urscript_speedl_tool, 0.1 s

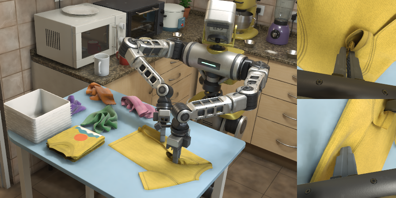R 113 887 1359, -1 82 -58, -1 -58 -82, 0. L 161 882 1214, 0 100 0, 50 0 87, 4. Base. Camera 906, 3 46 89, 100 -6 0

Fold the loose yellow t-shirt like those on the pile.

speedl(in_tool([0.000, -0.003, 0.005, 0.00, 0.00, 0.00]), a=5) # right
rq_move(254) # right
speedl(in_tool([-0.013, -0.012, -0.008, 0.00, 0.00, -0.47]), a=5) # left
rq_move(247) # left
set_base([0.000, 0.000, 0.00])
